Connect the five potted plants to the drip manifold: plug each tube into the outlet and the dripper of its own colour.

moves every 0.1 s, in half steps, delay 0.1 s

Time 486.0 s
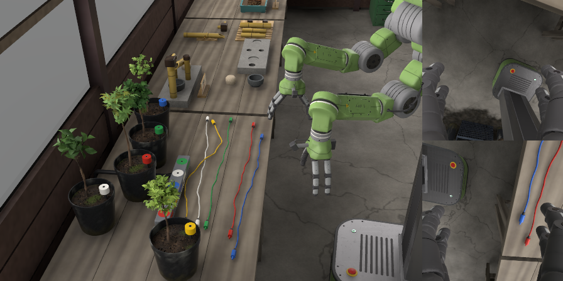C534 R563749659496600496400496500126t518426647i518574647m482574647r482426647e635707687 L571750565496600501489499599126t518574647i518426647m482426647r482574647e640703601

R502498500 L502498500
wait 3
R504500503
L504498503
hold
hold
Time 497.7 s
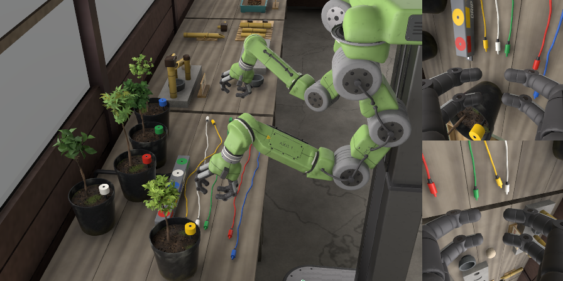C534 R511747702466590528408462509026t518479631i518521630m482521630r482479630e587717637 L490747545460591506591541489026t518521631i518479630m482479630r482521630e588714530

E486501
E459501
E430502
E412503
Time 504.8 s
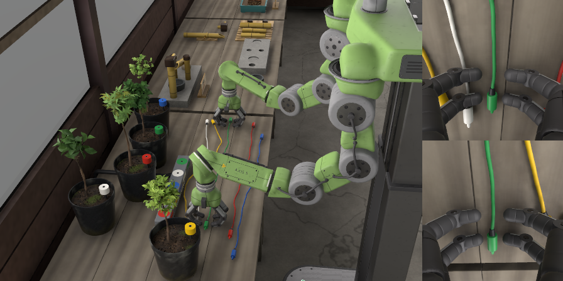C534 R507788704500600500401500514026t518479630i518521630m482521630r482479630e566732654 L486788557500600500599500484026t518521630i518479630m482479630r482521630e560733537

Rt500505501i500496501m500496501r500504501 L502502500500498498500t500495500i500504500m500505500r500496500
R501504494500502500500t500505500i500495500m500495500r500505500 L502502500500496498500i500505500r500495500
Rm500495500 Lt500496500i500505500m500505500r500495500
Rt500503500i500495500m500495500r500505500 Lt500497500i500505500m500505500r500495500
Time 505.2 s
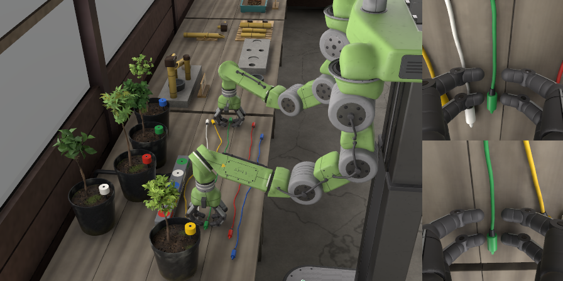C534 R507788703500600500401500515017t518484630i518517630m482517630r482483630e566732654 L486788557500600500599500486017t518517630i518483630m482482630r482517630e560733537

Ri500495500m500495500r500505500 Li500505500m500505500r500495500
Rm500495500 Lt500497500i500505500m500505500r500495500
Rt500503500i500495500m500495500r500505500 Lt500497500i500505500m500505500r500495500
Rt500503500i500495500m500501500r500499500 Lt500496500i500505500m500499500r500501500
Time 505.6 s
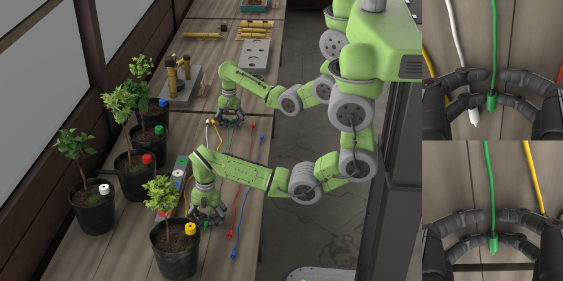C534 R507788703500600501401500515010t518486630i518512630m482513631r482486631e566732654 L486788557500600500599500486009t518514630i518489630m482486631r482513631e560733537

Rt500504500m500501500 Lt500496500i500505500m500499500r500501500
Rt500504500i500495500r500499500 Lt500496500i500505500
Ri500496500 Lt500496500i500505500
Rt500503500i500496500 Lt500496500i500505500
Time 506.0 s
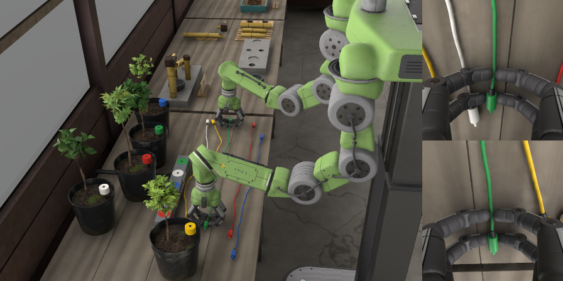C534 R507788703500600501401499515001t518490630i518507630m482514630r482486630e566732654 L486788557500600500599500486001t518510631i518493631m482485631r482514631e560733537

Rt500504500i500495500 Lt500496500i500506500
Lt500499499i500503498m500502499r500497499
Rt500502500i500499500 Lt500487490i500520485m500520488r500480488
Rt500507495i500488492m500487493r500512493 L502504498500500500500t500478480i500532469m500532474r500468473
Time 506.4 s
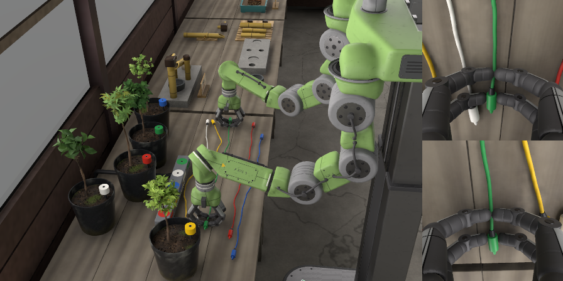C534 R507788703499600500401499515000t518491631i518507631m482514631r482485631e566732654 L486788557500600500599500486000t518508630i518495631m482487629r482511630e560733537

Rt500517486i500474478m500473480r500527480 Lt500474475i500536459m500536465r500465464
Rt500525476i500465462m500465466r500536466 Lt500474476i500535460m500535467r500466466
Rt500525477i500464462m500466467 Lt500475477i500535462m500535470r500466468
Rm500466469r500535468
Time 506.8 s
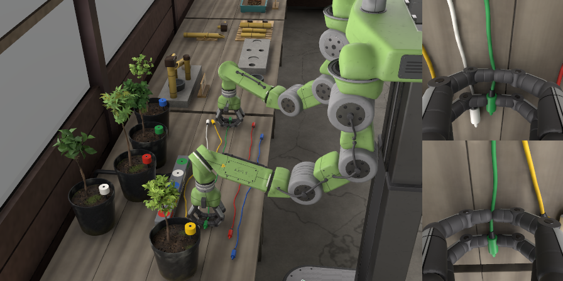C534 R507788703500600500401500515000t518493629i518506629m482510627r482488628e566732654 L486788557500600500599500486000t518506629i518496629m482488627r482510628e560733537

Rm500467471r500535469 Lt500476478r500465469
Rt500524478 Lt500475477i500536461m500536469r500465468
Rm500466471 Lt500475476r500464468
Rt500525478
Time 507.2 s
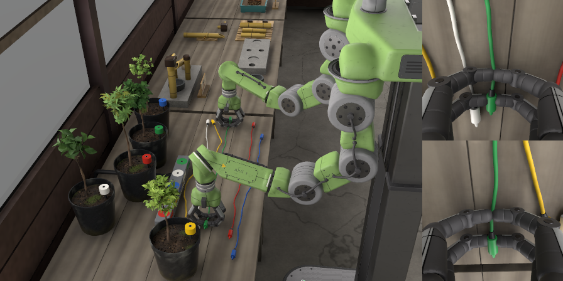C534 R507788703499600500401499515000t519494629i518507630m482510627r482488628e567732654 L486788557500600500599500486000t518506630i518496630m482488628r482510628e560733537

Rt499525476i500462460m500465470r500536468 Lt500474476
hold
Rt499525477
Rr500537467
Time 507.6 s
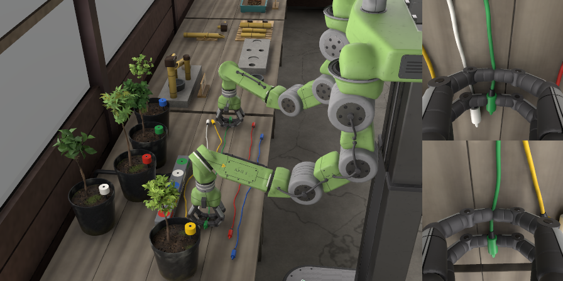C534 R507788703499600500401499515000t520494629i518507630m482510627r482488628e567732654 L486788557500600500599500486000t518506630i518496630m482488628r482510628e560733537

Rt498525476i500462460m500465469
Rt498525476m500464469
Ri500461460m500464468r500538466
R502488498498502502500t498525476 L502484500504498501500
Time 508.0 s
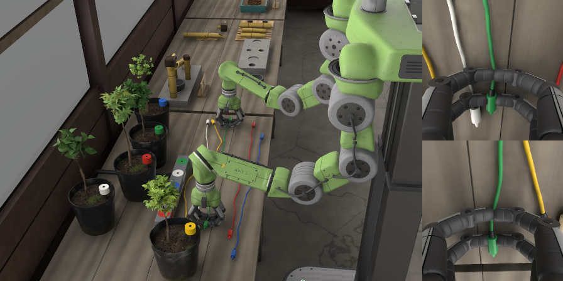C534 R507788703499600500401499515000t521495629i518507630m482510628r482488629e567732654 L486788557500600500599500486000t518506630i518496630m482488628r482510628e560733537

R501462496497504507500 L502460500511496506500
R495442491494508515500i500461459 L499446506520494513500r500464467
R485436480489514524500t498526474r500538465 L496450517529492518500
R469442466484518531500i500461456 L493466533539488519500m500536468
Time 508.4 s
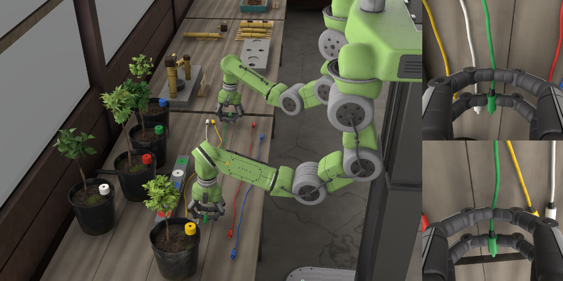C534 R505779701489599496403491521000t520495631i518506632m482510628r482488629e569730653 L485779559492599512599510490000t518506630i518496630m482488628r482510629e564733535

R453450452481520533500 L485482549548484521500
R443456442477522536500 L480496557552482521500
R438458438473524536500t498526473 L479500562552482521500
R438456436471524537500 L481502565552482521500
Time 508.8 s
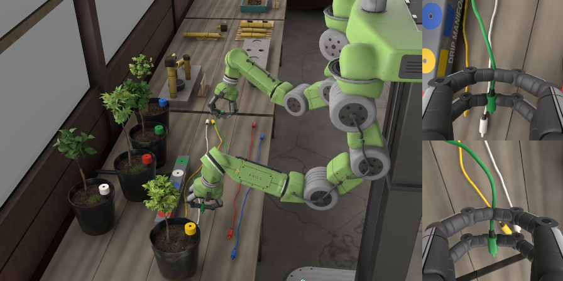C534 R493769690464592485412472539000t520495632i518506632m482510628r482488629e572730650 L481777571475587543597524508000t518507630i518496630m482488628r482510629e571736532

R440454436471522537500 L484500567552480523500
R442452434469522537500m500463467 L484496567552480523500
R441452432467522535500 L484492567552478523500
R439450432465520536500 L484486569552478523500
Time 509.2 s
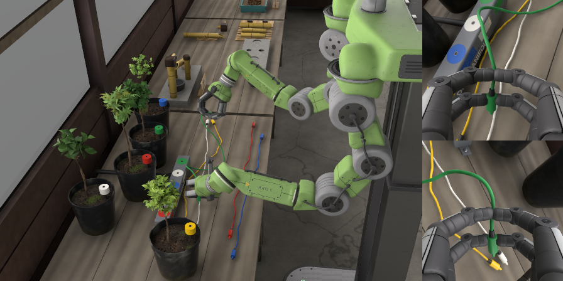C534 R480759676440576475429463559000t520495632i518506632m482510628r482488629e576732646 L476775586456562565590531532000t518507630i518496630m482488628r482510629e580740531

R439450432464520534500 L486482567550476523500
R443450432464520534500t498527472 L486476567548476521500
R446450433464518532500 L488474568545476518500
R448450433464518532500 L488472568541474516500
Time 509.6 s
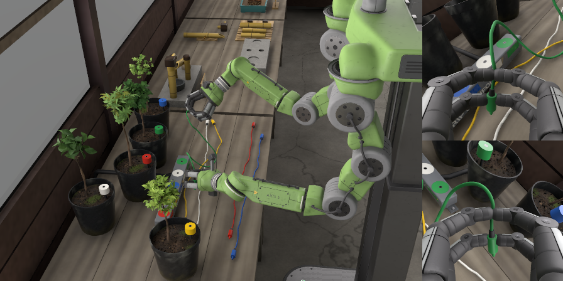C534 R467748662421552468446466577000t520495632i518506632m482510628r482488629e578735641 L472770600437532571578528556000t518507630i518496630m482488628r482510629e584743530

R448450437464518530500 L490472566539474515500
R450452437464516530500 L487472565536472513500
R449452439464514530500 L487472565534470509500
R451456442466514527500 L487470565529470506500
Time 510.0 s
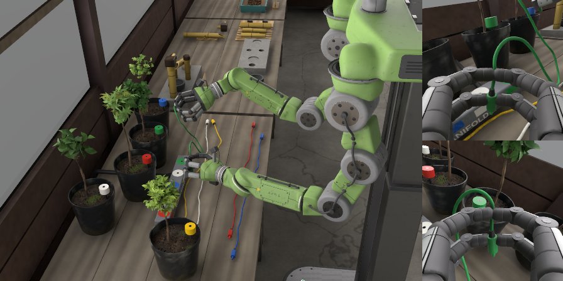C534 R456737649409527468462479590000t520494632i518506632m482510628r482488629e580737637 L469764613422509562563517576000t518507630i518496630m482488628r482510629e581745532

R452462446467514525500 L487472561527470504500
R455474452471514522500 L481480551525470502500
R456486460475514520500 L474490542518472499500
R459500472480512513500t499527472 L470500533512474496500
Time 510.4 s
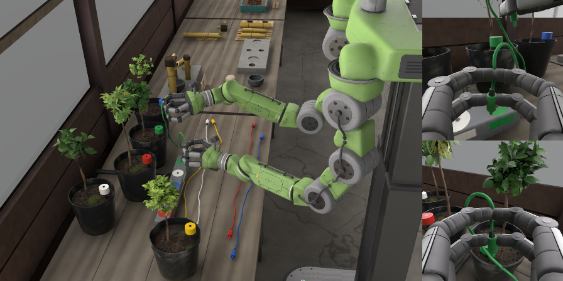C534 R445731640404506474473494596000t519494632i518506632m482510628r482488629e579739634 L464760624411498545545504589000t518507630i518496630m482488628r482510629e572744542

R465508481485510508500 L473508522507480493500
R476510489491506505500 L481508511503486493500
hold
L500498498
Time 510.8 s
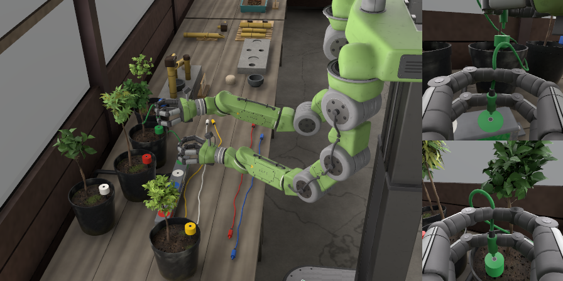C534 R440732638402500478478500598000t520495633i518506633m482510629r482488629e576739633 L459761627406500535535500594000t518507630i518496630m482488628r482510629e567742549

Rt499527470i500461454m500463466
hold
hold
hold
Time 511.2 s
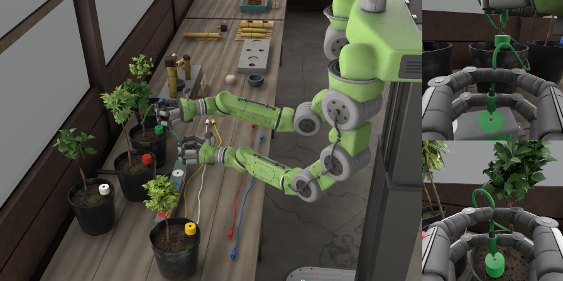C534 R440732638402500478478500598000t520495633i518506633m482510628r482488629e576739633 L459761627406500535535500594000t518507630i518496630m482488628r482510629e567742549

L500498498
Rr500539464
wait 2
Ri500460454
hold
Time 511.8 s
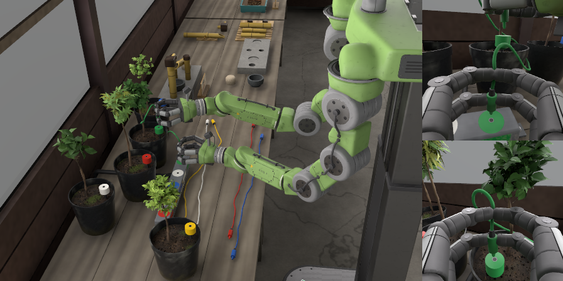C534 R440732638402500478478500598000t519495633i518507633m482510629r482488630e576739633 L459761627406500535535500594000t518507630i518496630m482488628r482510629e567742549

hold
R498504500496500501500 L500506500502500502500
R494510501494500501500 L500514500505502503500
R494512501494500501500 L502516500
R498508500 L502510500
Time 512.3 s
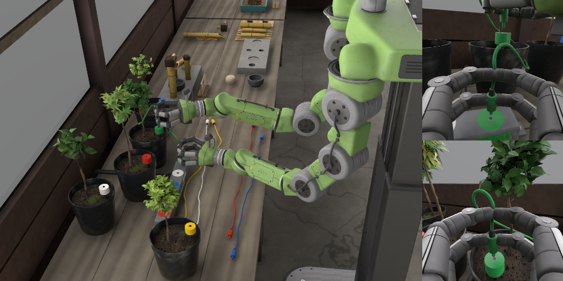C534 R439734638402499478478503597000t519495633i518507633m482510629r482488630e575740634 L459764627407498536536499593000t518507630i518496630m482488628r482510629e567743549

R502508498 L502510498
R504510497 L502512498
R502514498 L502514498
R500516498 L502514500
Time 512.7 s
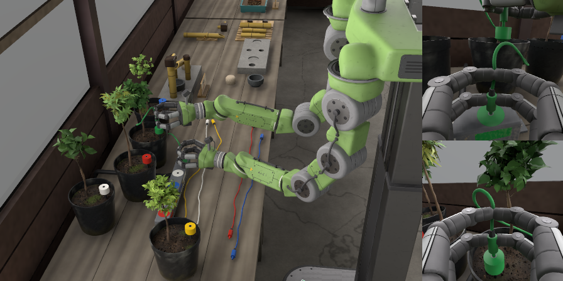C534 R439736638402498478478504597000t519495633i518507633m482510629r482488630e575740634 L459766627407498536536499593000t518507630i518496630m482488628r482510629e566743550

R500514498 L502514500
hold
hold
Rm500462465
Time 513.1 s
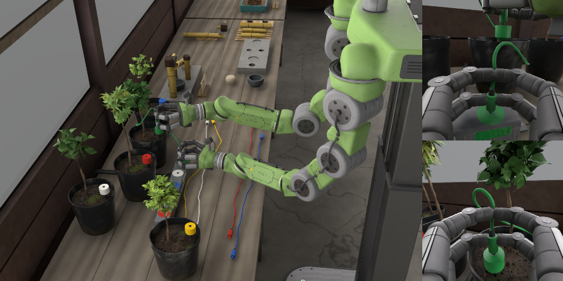C534 R439736638402498478478503597000t520495633i518507633m482510629r482488630e575740634 L459766627407498536536498593000t518507630i518496630m482488628r482510629e566743550

hold
hold
hold
hold
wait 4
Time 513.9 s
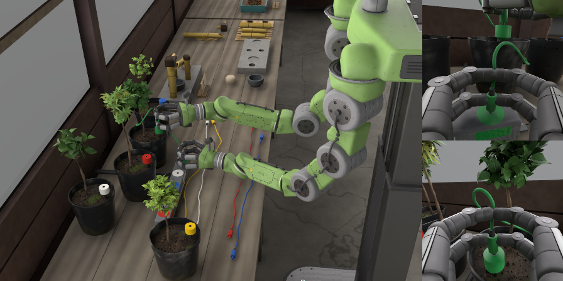C534 R439736638402498478478503597000t520495633i518507633m482510629r482488630e575740634 L459766627407498536536498593000t518507630i518496630m482488628r482510629e566743550

hold
hold
R500508500
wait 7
R500518498 L502520498
R500528498 L502530498
R498534498 L502536500
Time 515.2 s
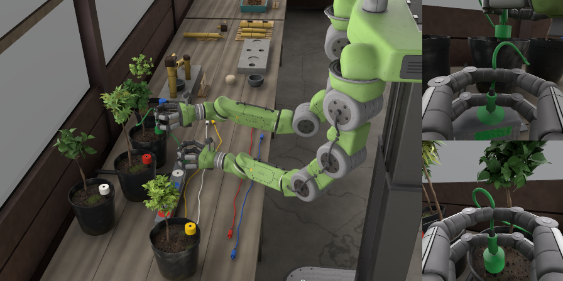C534 R439737638402498478478503598000t520495633i518506633m482510629r482488630e574741634 L459767627407498536536498593000t518507630i518496630m482488628r482510629e565743551

R500542500r500539463 L504544497
R498546500 L502546498
R498546498 L502548498
R498542498
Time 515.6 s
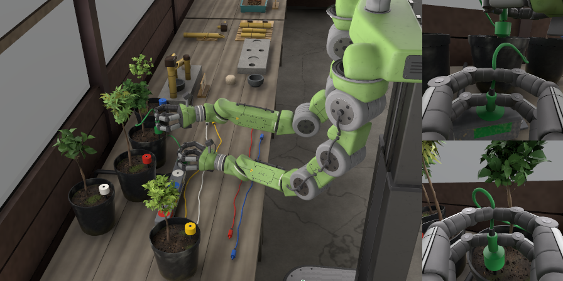C534 R439738638402497478478503598000t520495633i518507633m482511629r482489630e573741634 L459768627407497536536498593000t518507631i518496630m482487628r482509629e564742552

R499536496m500461463r500538462 L500536498497500496500
R501522496i500460453 L500522498
R503506495r500539461 L500506498
R502504498 L500504498m500537467
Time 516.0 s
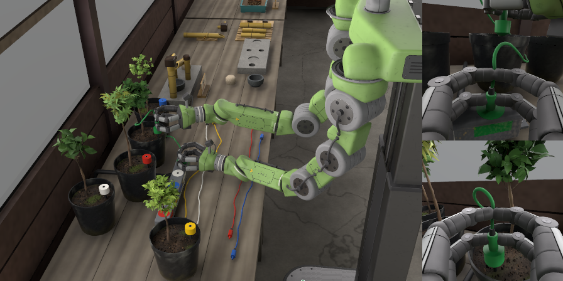C534 R439738638402497478478503598000t520495633i518506633m482511630r482489631e574741634 L459768627407498536536499593000t518507631i518496630m482487629r482509629e565743551

hold
hold
hold
hold
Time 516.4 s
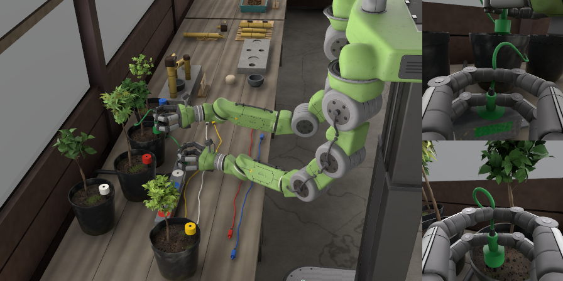C534 R438738639402498478478503598000t520495633i518507633m482511630r482489631e574741634 L459768627407499536536499593000t518507630i518496630m482488628r482510629e566743550

hold
R505504495
Rr500539460
hold
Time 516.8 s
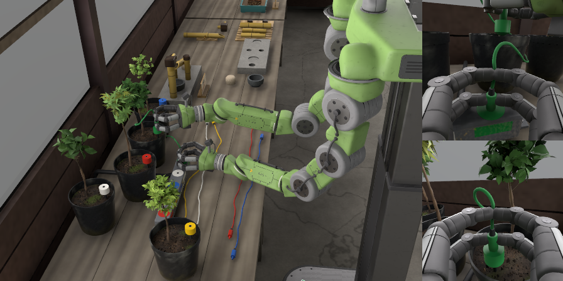C534 R438738639402498478478503598000t520495633i518506633m482511630r482489631e574741634 L459768627407499536536499593000t518507630i518496630m482488628r482510629e566743550

hold
hold
hold
hold
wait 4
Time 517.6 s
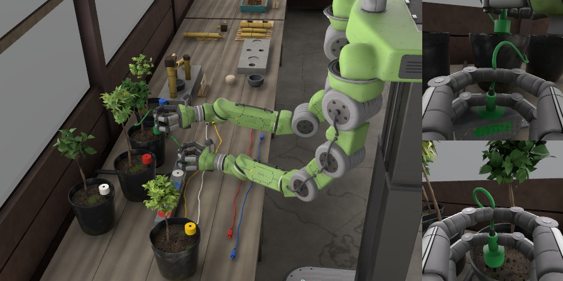C534 R438738638402498478478503598000t520495633i518506633m482511630r482489631e574741634 L459768627407498536536499593000t518507630i518496630m482488628r482510629e566743550

hold
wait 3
R503498495 L502498498
R501492496 L502492498
L502490498
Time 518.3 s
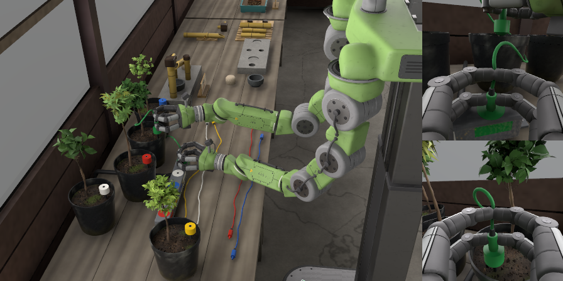C534 R438738638402499478478503597000t520495633i518506633m482511630r482489631e574741634 L459768627407499536536499593000t518507630i518496630m482488629r482510629e566743550

R503490495
L502488498
L502490498
R505496495 L502494500
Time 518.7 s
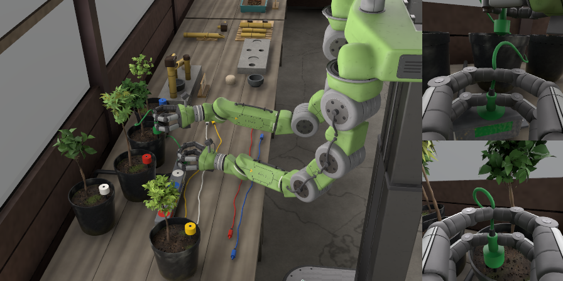C534 R438738638402499478478503597000t520495633i518506633m482511630r482489631e575741634 L459768627407499536536499593000t518507630i518496630m482488629r482510629e566743550

R503500495 L502500500
R503502495
hold
hold
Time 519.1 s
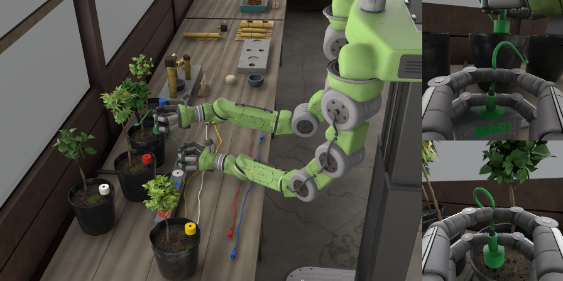C534 R438738638402498478478503597000t520495633i518506633m482511630r482489631e574741634 L459768627407498536536499593000t518507631i518496630m482488629r482510629e566743550

Rt499527471i500460455m500462464r500538461 Lt500474476i500536461m500536468r500465467
Rt499519480i500468469m500470476r500531474 Lt500482484i500527474m500529479r500473478
Rt499500492i500492489m500490493r500510491 Lt500499495i500505493m500510495r500493495
Rt499485499i500512497m500508500r500493499 Lt500513499i500485499m500493501r500509501
Rt499484499i500517498m500511500r500490499 Lt500514500i500482500m500491502r500512502
Rt499485500i500519500m500512501r500489499 Lt500514502i500480502m500490502r500513502
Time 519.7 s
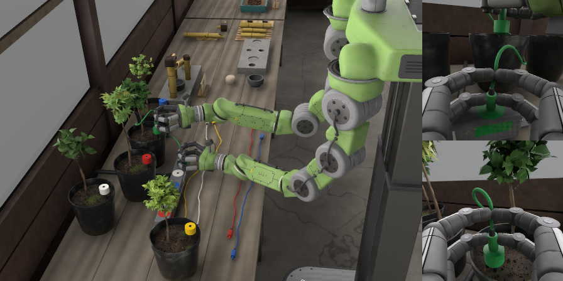C534 R438738638402498478478503597006t519487630i518509629m482514629r482486630e574741634 L459768627407498536536499593006t518513629i518491628m482485629r482513629e566743550

Rt500494499i500510501m500508501r500493500 Lt500506501i500491501r500508501
Rt500500499i500503501m500502501r500498501 Lt500501500m500498500r500502500
Ri500499501 Lt500498500i500502500
Rm500498500r500501500 Lm500501500
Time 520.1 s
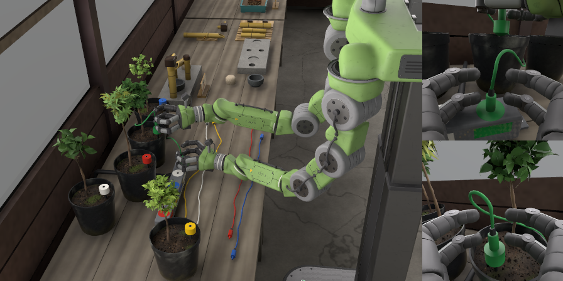C534 R438739638402499478478504597028t519478630i518522631m482522631r482478631e574741634 L459768627407498536536499593028t518522631i518478630m482478631r482522631e566743550

Rr500501500 Lm500501500r500499500
L502500498
L502500498
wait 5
R504498499 L504498497
R514498502502500500500 L513498494500502500500
R527498504504500497500 L525496490500506500500
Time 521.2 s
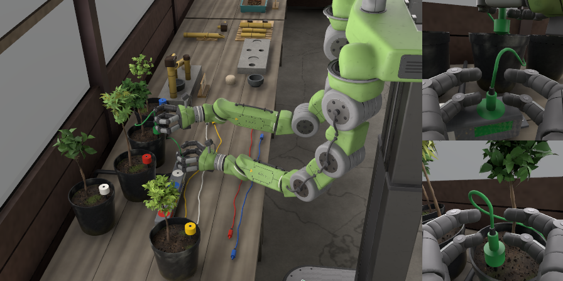C534 R438739638402499478478503597027t519479630i518522631m482521631r482479631e575741634 L459768627407499536536499593026t518521631i518479630m482478631r482521631e566743550

R543496504506498497500 L541494488498512500500
R555490506510496497500 L555488486494518503500
R568488508521492493500 L567478488489528508500
R574484511531488491500 L572464495486536512500
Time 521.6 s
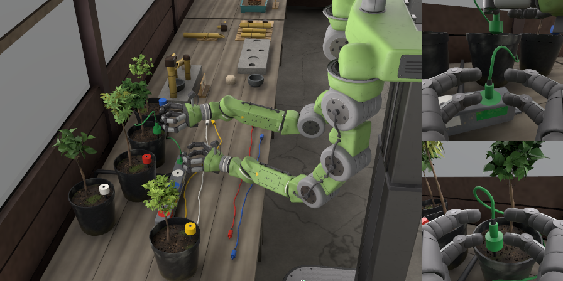C534 R449738640403504475475496597027t519479630i518522631m482521631r482479631e584741632 L470766625412499548548503588026t518521631i518479630m482478631r482521631e575745540

R574484519543484490500 L569450500478540513500
R569488528551484486500 L559442501472542516500
R560496538552484484500 L546442499468538517500
R553510545554484484500 L538450496464534515500
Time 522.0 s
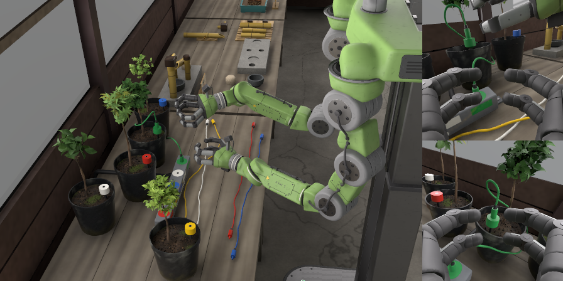C534 R464736645407522470464468588027t519479630i518522631m482521631r482479631e590740632 L483756626429502570569524569026t518521631i518479630m482478631r482521631e584747530

R544520550554484484500 L530460496462532514500
R540530553554484484500 L525472492461530512500
R534534556554484482500 L516488487461524508500
R533540558554486480500 L510500484458518506500
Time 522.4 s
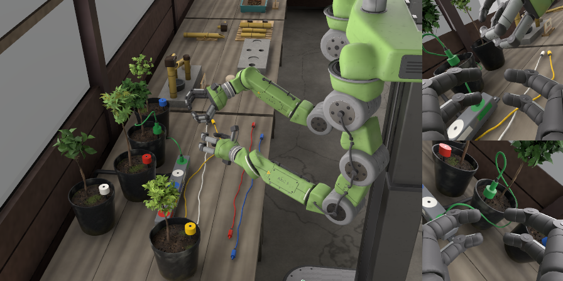C534 R472743656414544472450443565027t519479630i518522631m482521631r482479631e588738634 L488751624444518581577546544026t518521631i518479630m482478631r482521631e586745529

R531542560554486480500 L503510481456514502500
R531544560551484478500 L501516478456512500500
R531544560551482476500 L500520476454510501500
R531544560549482477500 L502522475453510499500
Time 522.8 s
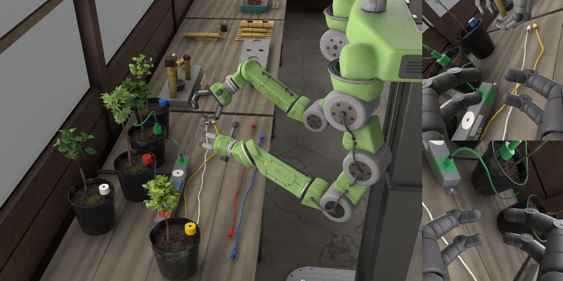C534 R478751668424562482437433539027t519479630i518522631m482521631r482479631e585738637 L489754621450539577580556523026t518521631i518479630m482478631r482521631e583744531

R531542560549482477500 L503522477453510497500
R533540560549484475500e488504512 L503526477453508497500
R533538560549482473500e485506510 L503530477451508497500
R533538560546482471500e487504510 L503532477451510495500
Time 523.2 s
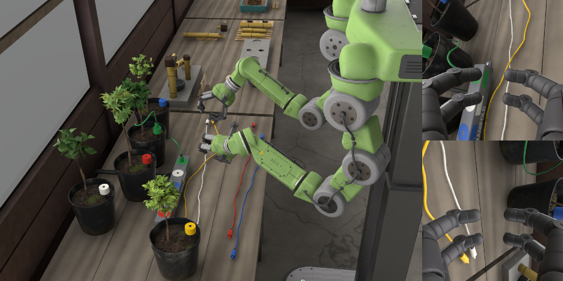C534 R486762683439579499421439502027t519479630i518522631m482521631r482479631e582738640 L489761615456566560581558495026t518521631i518479630m482478631r482521631e577742535

R533536560544482471500e489502508 L503532477455510495500
R530534556542484472500e493502505 L503532477459508494500
R529528548537486474500e492504503 L505530479463508493500
R524522541531488477500e494504503 L503524481467508495500
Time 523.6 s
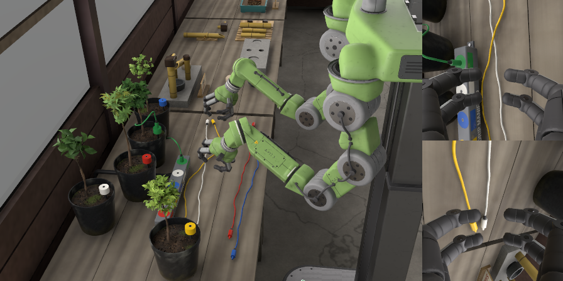C534 R492769695455587517412459477027t519479630i518522631m482521631r482479631e580738641 L490769610462583540582550473026t518521631i518479630m482478631r482521631e571740540

R521518531524490482500e496504503 L504522485473506496500
R516514524518492485500e498502500 L504516489481504497500
R510508513511494492500e500502500 L503508492490504499500
R505500503506498497500e500500500 L501502496496502501500
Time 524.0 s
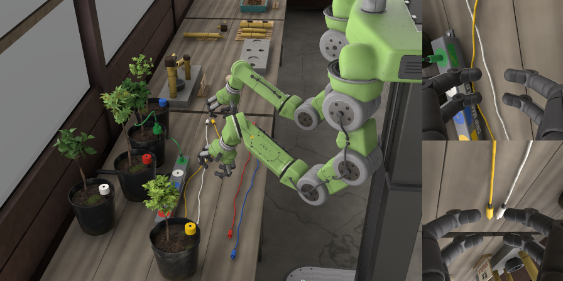C534 R496773701462589526410472466027t519479630i518522631m482521631r482479631e579739641 L490772608465589529582544463026t518521631i518479630m482478631r482521631e569739542

Re500500500
hold
hold
hold
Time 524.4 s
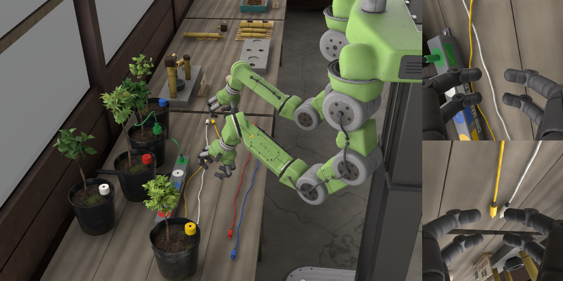C534 R496773701463589527410472466027t519479630i518522631m482521631r482479631e579739641 L490772608465589529582544463026t518521631i518479630m482478631r482521631e569739542

R500498498
L502498498
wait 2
R497504490493502493500
R491514483487502484500
R487524480482502476500
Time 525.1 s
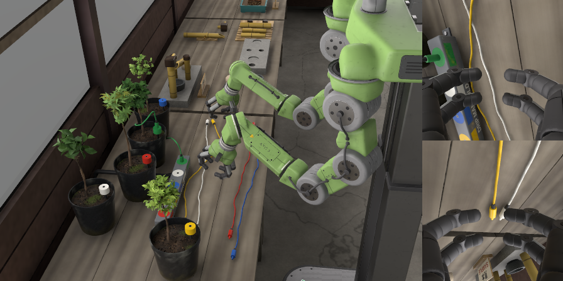C534 R495775699470593522408477469027t519479630i518522631m482521631r482479631e576738643 L490772608465589529582544463026t518521631i518479630m482478631r482521631e569739542

R487528482480502471500
R488528486477504469500
R490528487475504469500
R495526491478502471500
